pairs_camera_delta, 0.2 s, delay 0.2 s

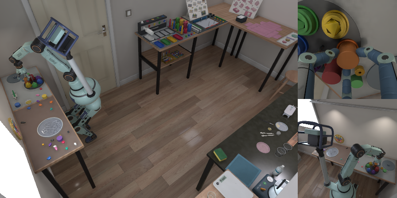R -1246 -201 2071, -1 70 72, -94 -26 23, 35, tips 0 -25 146, 24 13 146, -21 10 145. Base. Camera 1411, 1 -70 -71

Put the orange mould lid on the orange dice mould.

position x=+0 y=+1 z=+1 rotation rx=+0.2 ry=+0.1 rz=+0.0 grip=+6 thumb thumb_x=+0 thumb_y=-3 thumb_z=+0 index index_x=+3 index_y=+2 index_z=+0 middle middle_x=-4 middle_y=+3 middle_z=+0 | base forward=+0 left=+0 turn_left=+0.0
